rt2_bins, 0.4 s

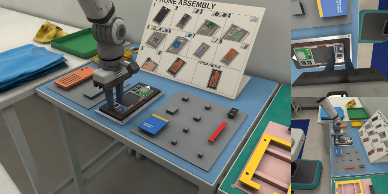R 508 131 31, -2 0 -100, -99 -10 2, 28. Base. Camera 137 -374 450, 59 60 -54, 70 -71 -2

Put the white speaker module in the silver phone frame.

0 130 119 145 128 128 167 98 128 128 128
